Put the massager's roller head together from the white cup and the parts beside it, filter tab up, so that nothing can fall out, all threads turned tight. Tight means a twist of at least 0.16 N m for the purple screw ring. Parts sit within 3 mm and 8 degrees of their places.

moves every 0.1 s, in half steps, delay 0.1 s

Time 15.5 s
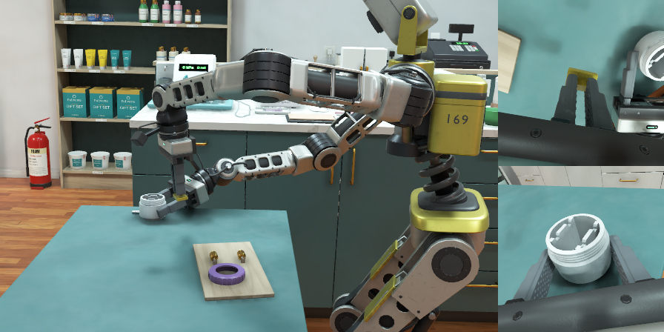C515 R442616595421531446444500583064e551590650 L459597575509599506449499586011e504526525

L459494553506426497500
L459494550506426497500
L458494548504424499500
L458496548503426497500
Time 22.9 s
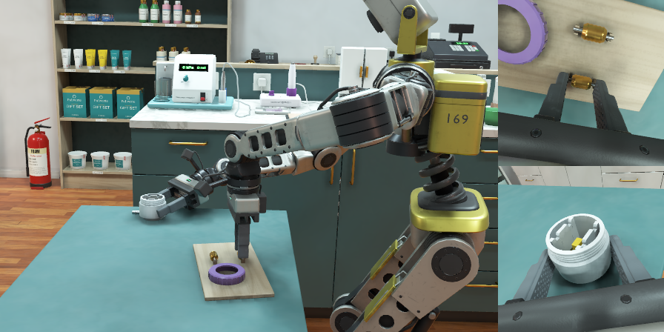C515 R442616595421531446444500583064e551590650 L496615529500600500485500599022e541537477

hold
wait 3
L500484500
L499464501
L493442510
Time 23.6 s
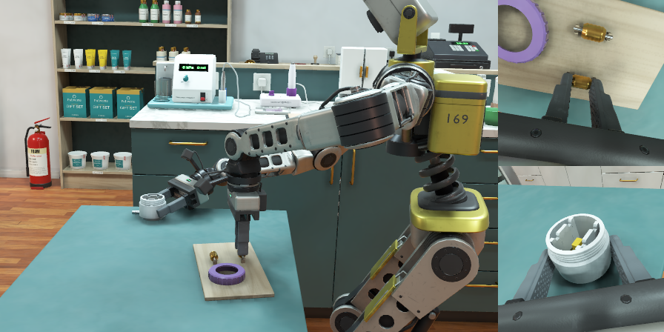C515 R441616595421531446444500583064e551590650 L496613529499600500485500599022e541537477

L483432523499502499500
L464446548499504499500
L445470573500506500500
L436486582500506500500
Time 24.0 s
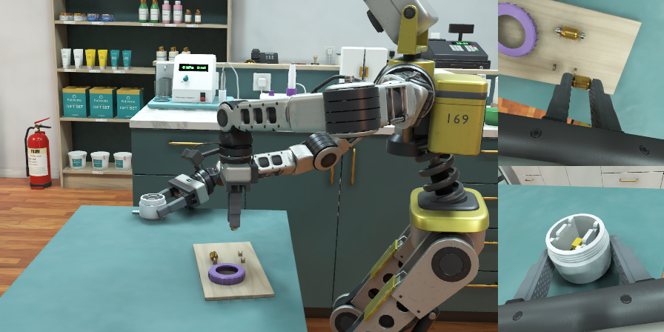C515 R442616595421531447444500583064e551590650 L490601537500600500487500599022e537533480

L433492585500506500500
L434494587501506501500
L434494587501506501500
L434496587501506501500
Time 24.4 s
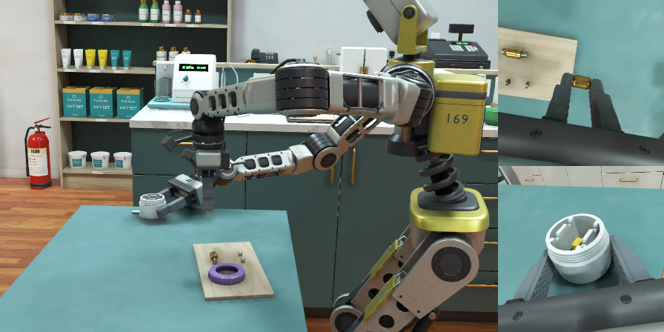C515 R442616595421531446444500583064e551590650 L474599558500600500492500600022e515528501

L434496587500506500500
L433496585500506500500
L433494585501506501500
L434496584500506503500
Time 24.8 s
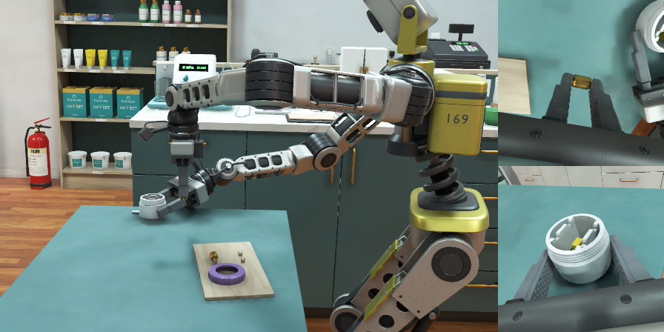C515 R442616595421531446444500583064e551590650 L462598574501600500496500600022e506529516

L433496583500506503500
L438504577500506503500
L448514564501506501500
L468524538
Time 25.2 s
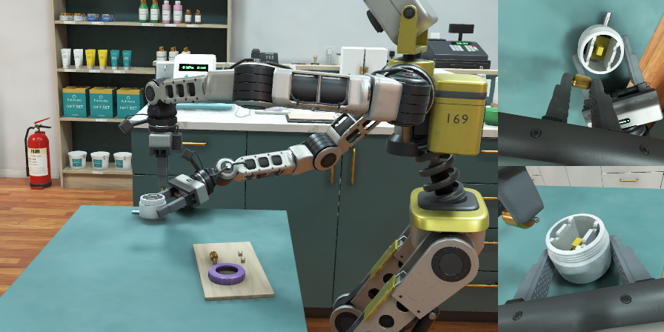C515 R442616595421531446444500583064e551590650 L447599594501600500501500600022e501534546

L483528514
L493520499
L499508499499500501500
hold
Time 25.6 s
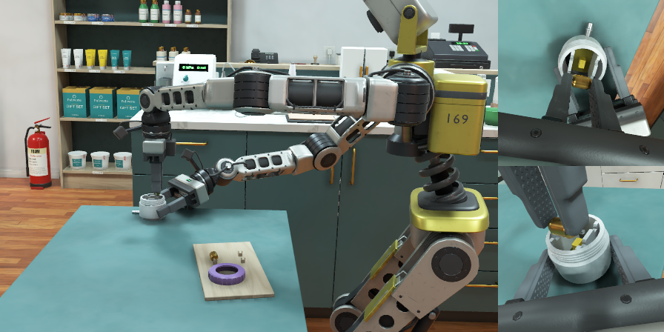C515 R441616595421531446444500583064e551590650 L445603596500600500502500600022e501537551

hold
L499508499
L499516499
L499518499
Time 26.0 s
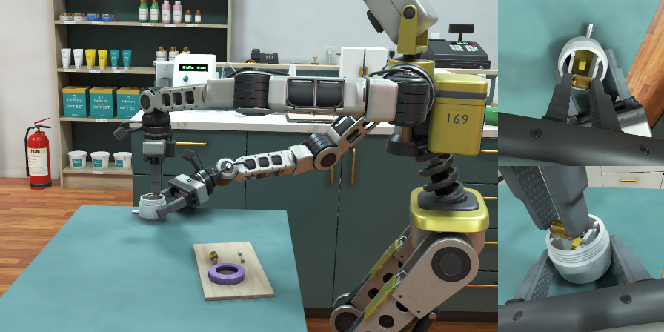C515 R442616595421531446444500583064e551590650 L445604595500600500502500600022e501538551

L499512499
L500508500
L500506500500500500510
L500502500500500500508
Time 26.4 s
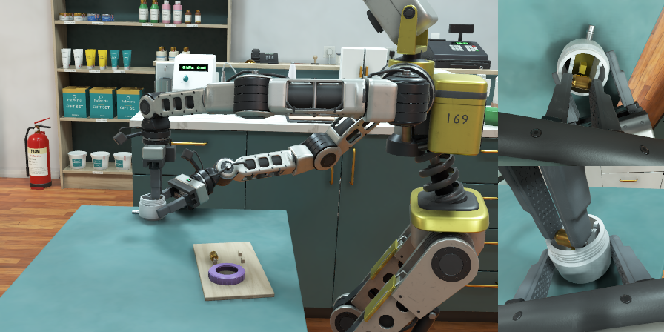C515 R442616595421531446444500583064e551590650 L445607595500600500502500600022e501539551

hold
L500500500
hold
hold
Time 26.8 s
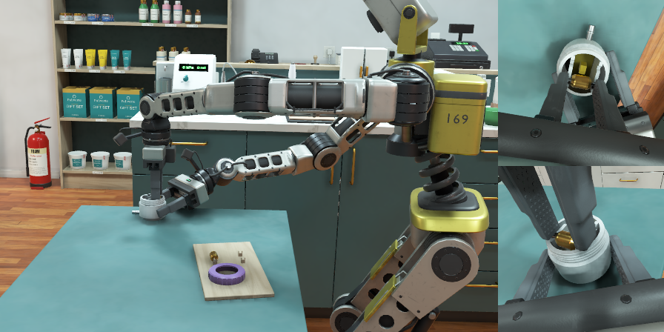C515 R441616595421531446444500583064e551590650 L445607595500600500502500600030e501539551

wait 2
L500482500
L503466494
L515460473500498500500
L531464446499496499504
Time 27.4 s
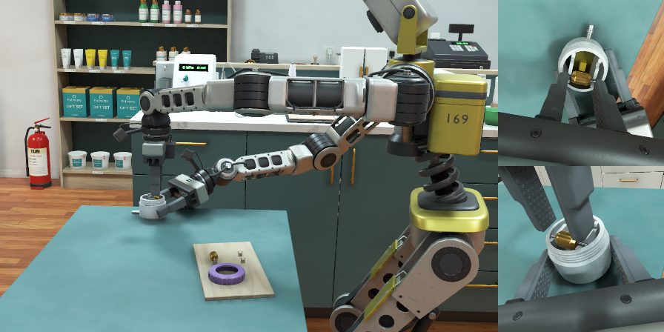C515 R442616595421531446444500583064e551590650 L445604595500600500502500600030e501537550

L543478422499494499500e509462394
L552496411501492499500
L556506403501492499500
L556506403500494500504
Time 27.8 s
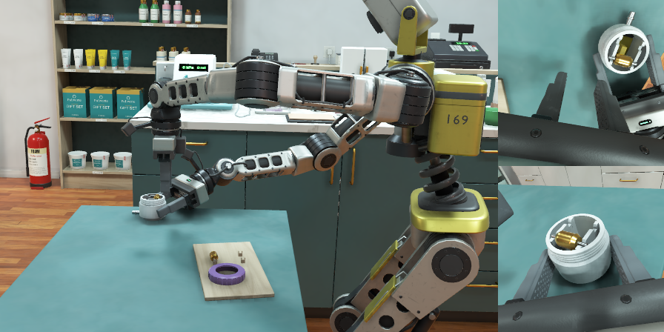C515 R442616595421531446444500583064e551590650 L455599577500600500496500600034e504530522

L556506403499494499500
L556508403500492497500
L554508402500492497500
L554506402500492500504
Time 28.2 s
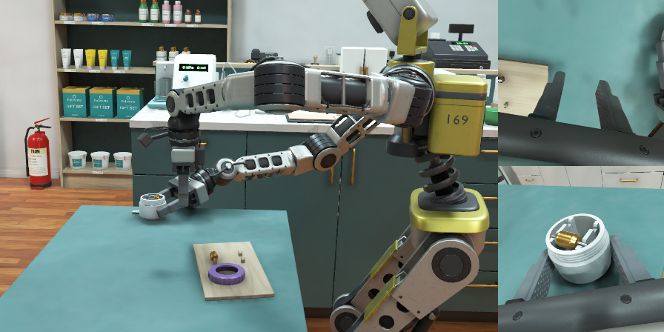C515 R442616595421531446444500583064e551590650 L466600559500600500492500600038e512529506

L556506403500492500500
L554508405499492499500
L549516413499494499500
L542524429499496499500
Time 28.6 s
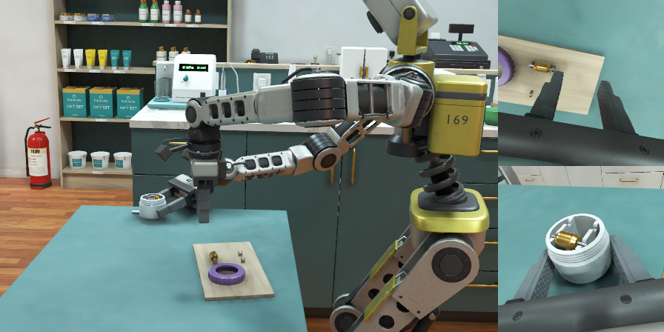C515 R442616595421531446444500583064e551590650 L477601538499600500486500599042e527532487

L525530457
L510532482499498499503
L503522494
L500508500500500500500
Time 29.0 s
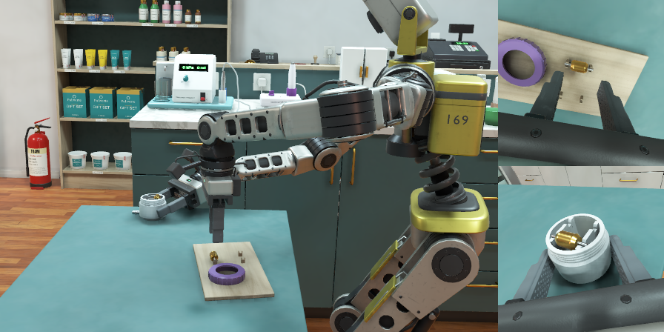C515 R442616595421531446444500583064e551590650 L483608528500600499484501599045e535536481

hold
L500500500
hold
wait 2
L497508497500500500495e497494503
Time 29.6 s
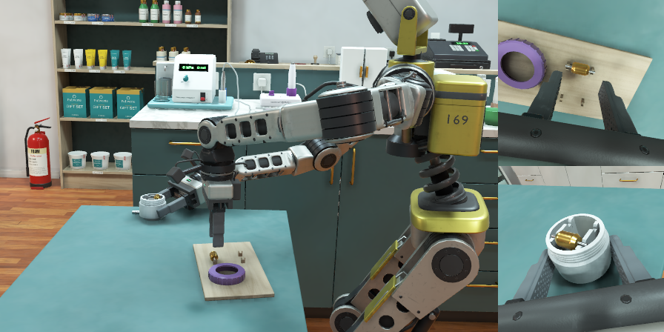C515 R442616595421531446444500583064e551590650 L483608528500600500484500599045e535536481

L494516497500500500490
L494522497
L496526496500502500497
L497522497
